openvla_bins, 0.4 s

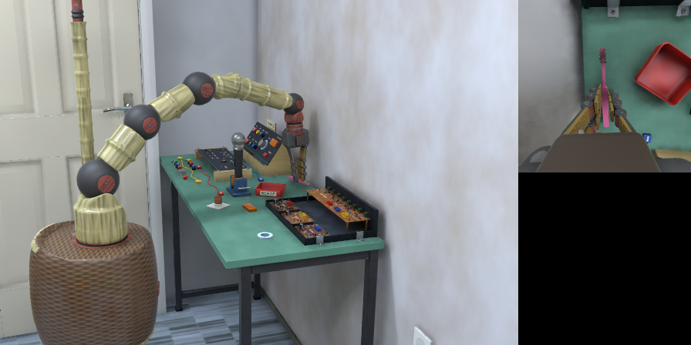R 150 15 2362, 9 97 22, -93 16 -32, 12. Base. Camera 707, 0 -96 -27

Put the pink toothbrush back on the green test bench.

128 141 132 126 128 128 62 128 128 128
